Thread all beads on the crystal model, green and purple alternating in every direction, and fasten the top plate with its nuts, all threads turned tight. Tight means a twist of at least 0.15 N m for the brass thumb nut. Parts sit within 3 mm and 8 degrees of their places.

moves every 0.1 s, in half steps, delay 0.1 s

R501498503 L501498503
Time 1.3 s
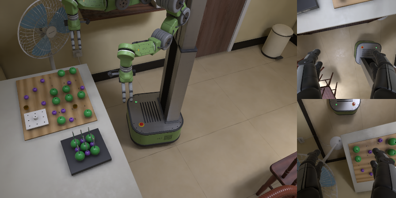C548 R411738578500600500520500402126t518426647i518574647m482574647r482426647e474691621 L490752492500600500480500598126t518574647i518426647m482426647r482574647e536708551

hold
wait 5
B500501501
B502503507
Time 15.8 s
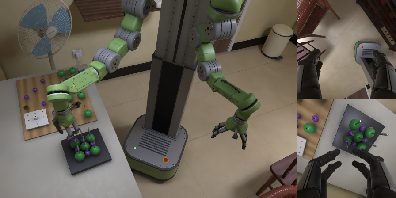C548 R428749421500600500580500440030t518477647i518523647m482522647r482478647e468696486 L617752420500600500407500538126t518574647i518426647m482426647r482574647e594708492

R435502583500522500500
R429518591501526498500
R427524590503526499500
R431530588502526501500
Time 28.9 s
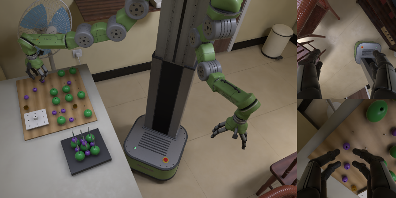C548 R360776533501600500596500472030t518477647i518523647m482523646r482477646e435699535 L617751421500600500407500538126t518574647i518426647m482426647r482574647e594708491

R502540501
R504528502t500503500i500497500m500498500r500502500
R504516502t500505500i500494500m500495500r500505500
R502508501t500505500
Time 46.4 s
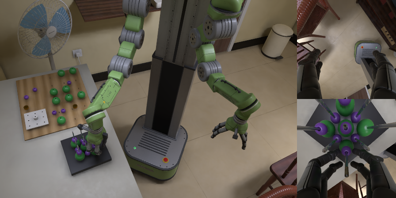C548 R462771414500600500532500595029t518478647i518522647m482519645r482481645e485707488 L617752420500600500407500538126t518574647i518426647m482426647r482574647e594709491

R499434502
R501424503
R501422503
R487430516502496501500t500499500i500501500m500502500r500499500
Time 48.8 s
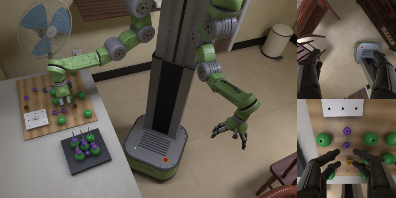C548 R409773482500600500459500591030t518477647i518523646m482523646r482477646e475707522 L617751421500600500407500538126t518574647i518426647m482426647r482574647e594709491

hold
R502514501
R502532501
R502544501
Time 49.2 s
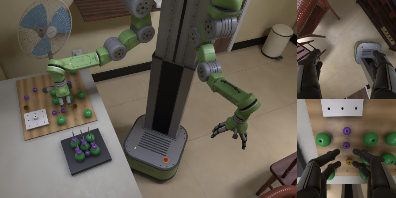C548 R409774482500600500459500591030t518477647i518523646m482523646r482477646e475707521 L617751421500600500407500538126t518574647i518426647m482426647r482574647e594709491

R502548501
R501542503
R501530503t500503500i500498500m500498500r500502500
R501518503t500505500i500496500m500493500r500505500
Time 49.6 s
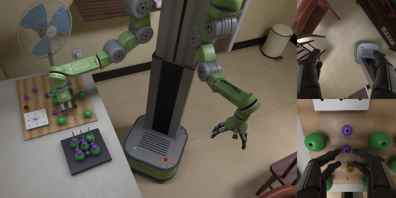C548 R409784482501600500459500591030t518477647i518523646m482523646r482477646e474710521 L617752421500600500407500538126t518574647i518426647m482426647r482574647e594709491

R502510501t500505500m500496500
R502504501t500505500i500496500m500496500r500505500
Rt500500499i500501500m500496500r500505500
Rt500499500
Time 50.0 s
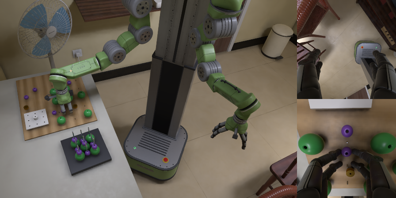C548 R409787482500600500459500591023t518481647i518521647m482518646r482482646e474711521 L617751421500600500407500538126t518574647i518426647m482426647r482574647e594709491

Rt500503499i500496499m500499499r500502499
Rt500507499i500491498m500495498r500506498
Rt500508498i500489497m500494497r500507497
R501496503m500494498
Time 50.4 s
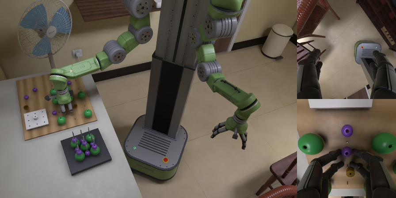C548 R409787482500600500459500591022t518482647i518520646m482515645r482487646e474712521 L617751421500600500407500538126t518574647i518426647m482426647r482574647e594709491

R502482501t500508498i500490497
R502464501
R504438497500496500500
R509416491500492500500
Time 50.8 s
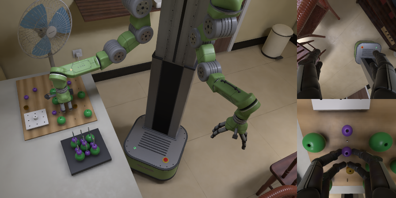C548 R409783482500600500459500591021t518483647i518520646m482509643r482492643e475711521 L617751421500600500407500538126t518574647i518426647m482426647r482574647e594709491

R530410469500486500500
R551416446500478500500
R566428431501474498500
R574438421501474498500
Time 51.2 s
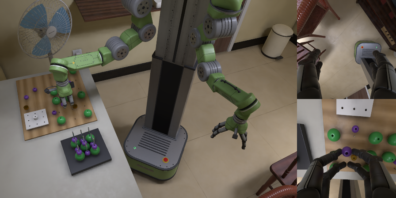C548 R415765475499600500450500586020t518483647i518520646m482509643r482492643e478705521 L617751421500600500407500537126t518574647i518426647m482426647r482574647e594709491

R575442418501474498500
R577446419499472497500
R578454417499472497500
R579464415499474497500
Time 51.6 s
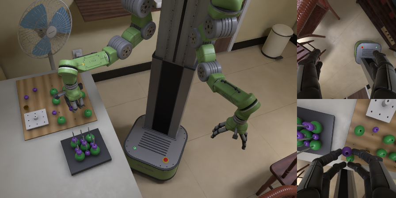C548 R431753458499600500434499575020t518483647i518520646m482509643r482492643e482700516 L617752420500600500407500538126t518574647i518426647m482426647r482574647e594709491

R577480419499476497500
R571494427498480499500
R554500445498488499500
R535500464498494499500
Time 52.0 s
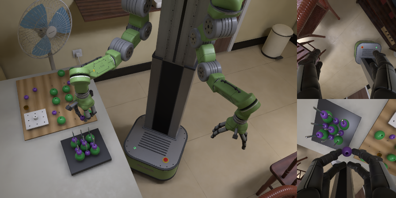C548 R447748441500600500422500562020t518483647i518520646m482509643r482492643e484697508 L617752421500600500407500538126t518574647i518426647m482426647r482574647e594709491

R517502484
hold
hold
hold
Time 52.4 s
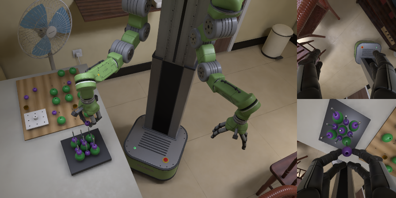C548 R452749436500600500420500560020t518483647i518520646m482509643r482492643e485697505 L617752420500600500407500538126t518574647i518426647m482426647r482574647e594709491

hold
hold
R502510501
R502520501
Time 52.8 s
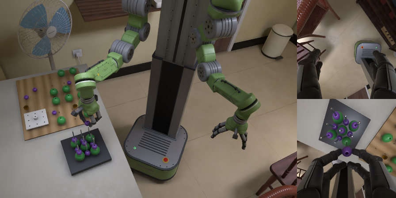C548 R452749436500600500420500560020t518483647i518520646m482509643r482492643e485697505 L617752421500600500407500537126t518574647i518426647m482426647r482574647e594709491

R502518501
R499512502
R501514503
R501516503
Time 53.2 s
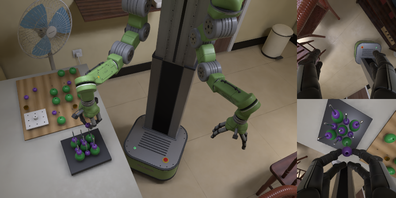C548 R452753436500600500420500560020t518483647i518520646m482509643r482492643e485699505 L617752421500600500407500538126t518574647i518426647m482426647r482574647e594709491

R501518503
R499522502
R499532502
R499540502
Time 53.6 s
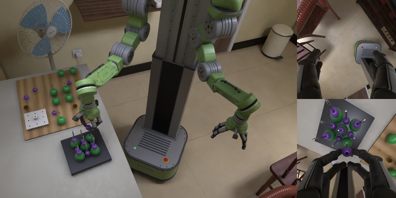C548 R452758436500600500420500560020t518483647i518520646m482509643r482492643e485701505 L617752421500600500407500538126t518574647i518426647m482426647r482574647e594709491

R499542502
R501542503
R501538503
R501534503t500506497i500493498
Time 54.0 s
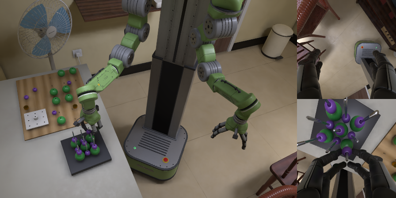C548 R452767436500600500420500560020t518483647i518520646m482509643r482492643e485705506 L617752421500600500407500538126t518574647i518426647m482426647r482574647e594709491

R499522502500500500500t500502499i500498499
R499512502t500499500i500501500m500501500r500499500
Rt500499500i500501500m500502500r500498500
Rt500498500i500502500m500503500r500497500
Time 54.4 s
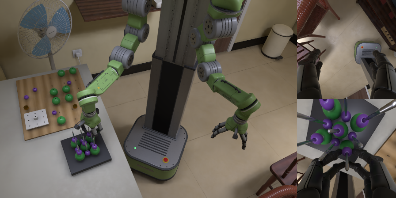C548 R452772436500600500420500560023t518482647i518521646m482509643r482492643e485707505 L617752421500600500407500538126t518574647i518426647m482426647r482574647e594709491

Rt500497500i500502500m500503500r500497500
Rt500496500i500504500m500504500r500496500
Ri500502500m500506502r500493502
R502494501i500499500m500507502r500492502
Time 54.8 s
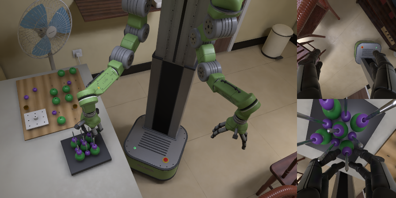C548 R452772436500600500420500560030t518478647i518524647m482513643r482488643e485707505 L617752421500600500407500538126t518574647i518426647m482426647r482574647e594709491

R502476501m500507502r500492502
R501456503i500498500m500505502
R501438503r500497501
R499428502r500498501
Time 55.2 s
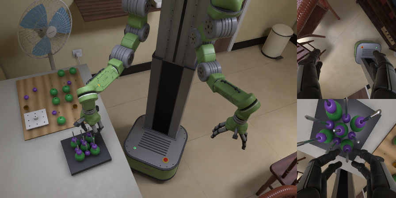C548 R452765436500600500420500560029t518478647i518523646m482521646r482480646e485705506 L617752420500600500407500538126t518574647i518426647m482426647r482574647e594709491

R499422502m500501500
R498424508t500497499i500503500m500504500r500496500
R489442533502506501500t500494499i500506500m500507500r500493500
R479466561502512501500t500495500i500505500r500494500
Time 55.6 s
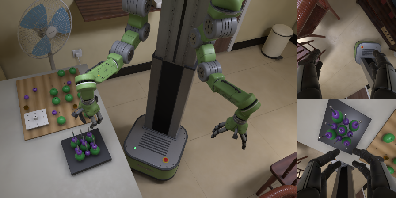C548 R452749437500600499420500560032t518476647i518524647m482523647r482477646e485699506 L617752420500600500407500537126t518574647i518426647m482426647r482574647e594709491

R469492588501520498500e508512554
R463514605501524498500m500501500
R461530608503526499500
R462536606503528499500
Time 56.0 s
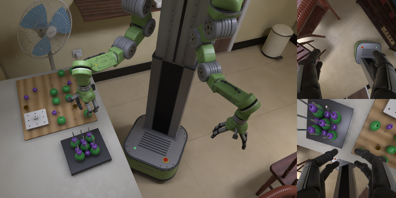C548 R445749456500600499430501572040t518472647i518528647m482528647r482472646e487701517 L617752421500600500407500538126t518574647i518426647m482426647r482574647e594709491

R463540605502528501500
R464542606502526501500
R464542606503526499500
R464542606503528499500e522526532 Le500498500
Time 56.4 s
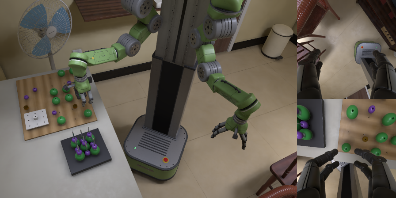C548 R436757478500600499446501584040t518472647i518528647m482528647r482472646e492705529 L617752421500600500407500538126t518574647i518426647m482426647r482574647e594709491

R464542606502528501500
R501500503500500500500
hold
hold
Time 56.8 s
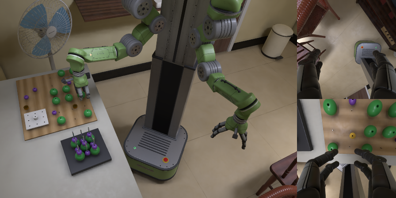C548 R433760486501600498453502588040t518472647i518528647m482528647r482472646e495708533 L617751421500600500407500537126t518574647i518426647m482426647r482574647e594709491

hold
hold
R499500506
R495506518500504500500
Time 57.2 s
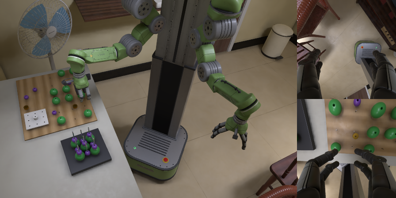C548 R433760486501600499453501588040t518472647i518528647m482528647r482472646e494708532 L617752420500600500407500538126t518574647i518426647m482426647r482574647e594709491

R490514531501508503500
R486522543501510503500
R484526551500510500500
R481526553500512500500
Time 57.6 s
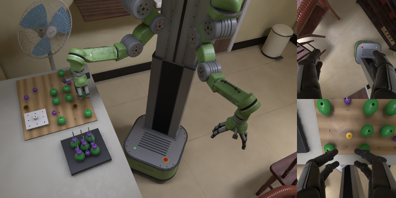C548 R431764493500600500458500591040t518472647i518528647m482528647r482472646e496709534 L617752421500600500407500538126t518574647i518426647m482426647r482574647e594709491

R481526553502512501500
R501500503500500500500
R501500503
hold
hold
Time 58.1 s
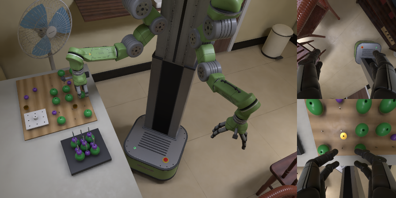C548 R429766497500600499460501592040t518472647i518528647m482528647r482472646e496710534 L617752421500600500407500537126t518574647i518426647m482426647r482574647e594709491

R502500501
R500500500
R492502489
R484504475
R475506462
R467506451500498500500
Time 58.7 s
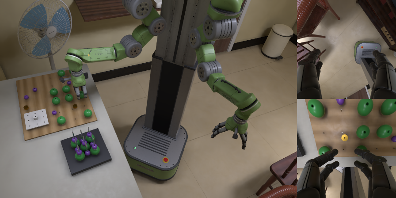C548 R428766494500600500460501592040t518472647i518528647m482528647r482472646e494710533 L617752421500600500407500537126t518574647i518426647m482426647r482574647e594709491

R462508444
R459510440
R457512436499498502500
R453514430
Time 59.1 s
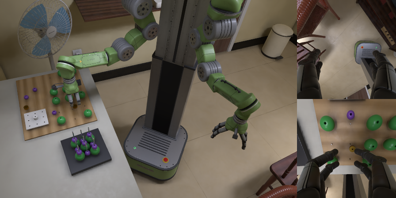C548 R420769482501600500459500591040t518472647i518528647m482528647r482472646e483711525 L617752421500600500407500538126t518574647i518426647m482426647r482574647e594709491

R453514430
R456512434
R466510448
R478506465
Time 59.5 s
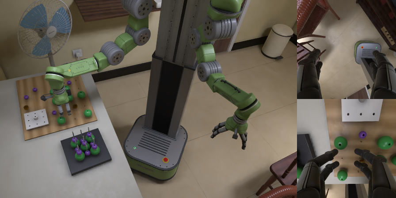C548 R410772467501600501459500591040t518472647i518528647m482528647r482472646e470709514 L617752421500600500407500538126t518574647i518426647m482426647r482574647e594709491

R488502484
hold
R502498501
hold
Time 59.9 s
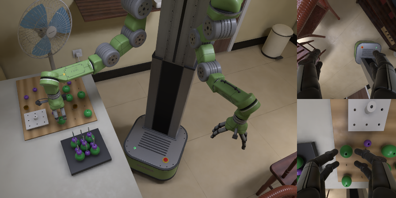C548 R406773461500600500459500591040t518472647i518528647m482528647r482472646e466708510 L617751421500600500407500538126t518574647i518426647m482426647r482574647e594709491

hold
R500510500500498500500
R500522500
R502532501
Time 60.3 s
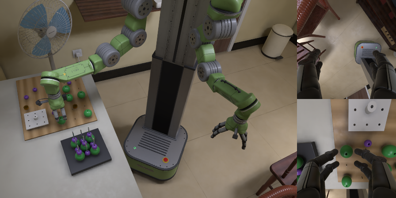C548 R407774461500600500458500591040t518472647i518528647m482528647r482472646e466708510 L617751421500600500407500537126t518574647i518426647m482426647r482574647e594709491

R502538501
R501534503
R501524503t500502500i500498500m500498500r500501500
R502516501t500508500i500493500m500493500r500507500
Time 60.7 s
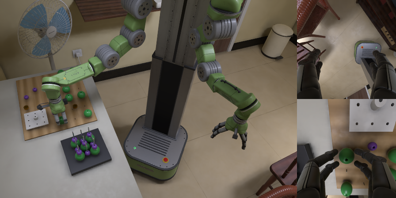C548 R406782461500600500458500591040t518472647i518528647m482528647r482472646e466710509 L617751421500600500407500538126t518574647i518426647m482426647r482574647e594709491

R502510501t500502500i500496500m500496500r500505500
Rt500505498i500493498m500493498r500507498
Rt500509497i500487496m500486496r500513496
Rt500514496i500482494m500481494r500518494
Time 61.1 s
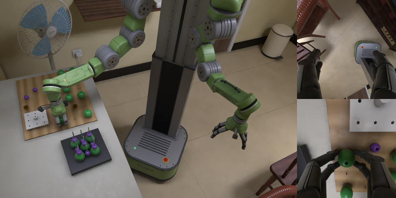C548 R407784461500600500458500591030t518477646i518523646m482523646r482477646e466711509 L617751421500600500407500538126t518574647i518426647m482426647r482574647e594709491

Rt500512497
Rm500485495
hold
hold
R501486503
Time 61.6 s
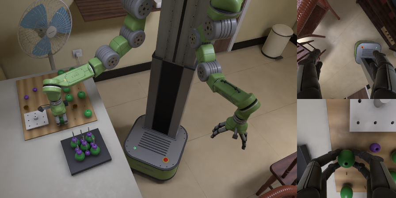C548 R407784461500600500458500591024t519480646i518520645m482520646r482480645e466711509 L617751421500600500407500538126t518574647i518426647m482426647r482574647e594709491

R501468503
R503442499
R507418495
R523402483
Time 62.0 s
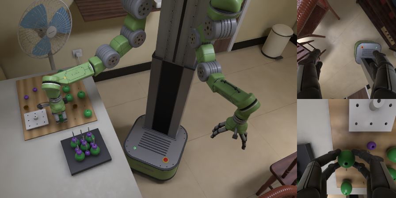C548 R407778461500600500458500591024t519480646i518520645m482520646r482480645e467710510 L617751421500600500407500538126t518574647i518426647m482426647r482574647e594709491

R545402467500498500500
R561406453
R573416444501498498500
R581430437
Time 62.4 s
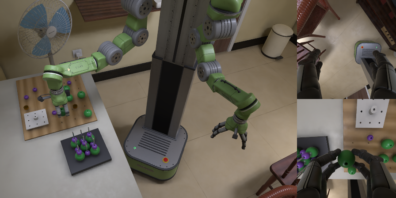C548 R415757455499600499457501590024t519480646i518520645m482520646r482480645e471704508 L617751421500600500407500537126t518574647i518426647m482426647r482574647e594709491

R586446432501498498500
R590466428501498498500
R594484425501498498500
R591496431
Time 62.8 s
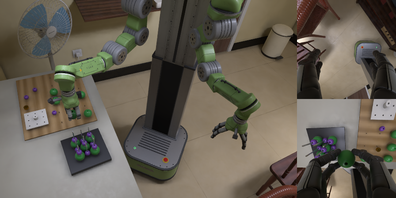C548 R433746440499600500456500590024t519480646i518520645m482520646r482480645e476699503 L617752421500600500407500538126t518574647i518426647m482426647r482574647e594709491

R584502436
R565504451498498499500
R542500468498498499500
R522498484
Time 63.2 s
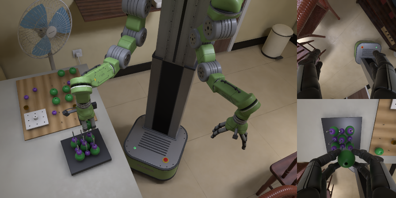C548 R451746426499600500455499589024t519480646i518520645m482520646r482480645e481699495 L617752420500600500407500538126t518574647i518426647m482426647r482574647e594709491

R508500498
hold
hold
hold
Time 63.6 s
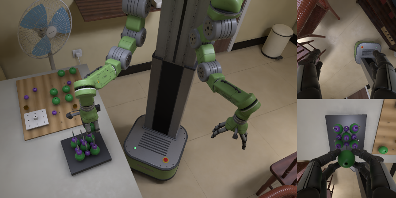C548 R454746424500600500455500589024t519480646i518520645m482520646r482480645e482699494 L617752421500600500407500538126t518574647i518426647m482426647r482574647e594709491

hold
R499510502
R499520502
R498520504
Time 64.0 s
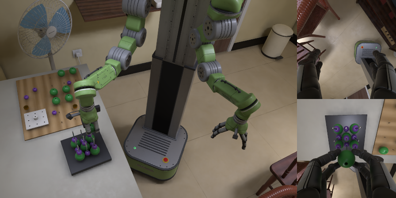C548 R453748424500600500455500589024t519480646i518520645m482520646r482480645e482699494 L617752421500600500407500537126t518574647i518426647m482426647r482574647e594709491

R499514502
R501514503
R501514503
R501518503
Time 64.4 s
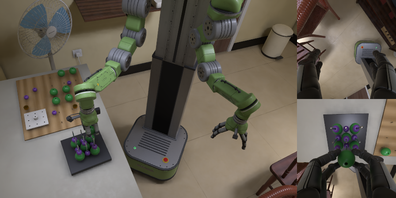C548 R453751424500600500455500589024t519480646i518520645m482520646r482480645e482701494 L617752421500600500407500538126t518574647i518426647m482426647r482574647e594709491

R501524503
R499532502
R499538502
R501540503
